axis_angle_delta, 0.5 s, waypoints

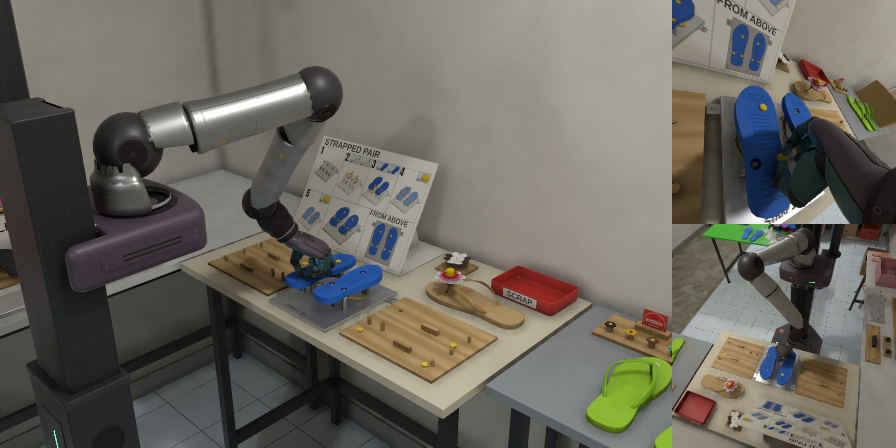R 493 35 48, 1 -1 -100, 77 -64 1, 1, tips 18 34 105, 19 57 107, 7 44 65, -10 42 58, -22 41 53. Base. Camera -463 -1082 800, 63 68 -38, 73 -69 -3

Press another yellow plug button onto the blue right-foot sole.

position: 0.1 -0.1 0.0; rotation: 0.11 0.87 -0.49 1.0; gripper: 0.7; thumb: 0.0 -0.5 0.0; index: -0.1 0.5 -0.1; middle: 0.0 0.0 0.0; ring: 0.1 -0.1 0.0; little: 0.1 -0.1 0.0
base: 0.0 0.1 0.0
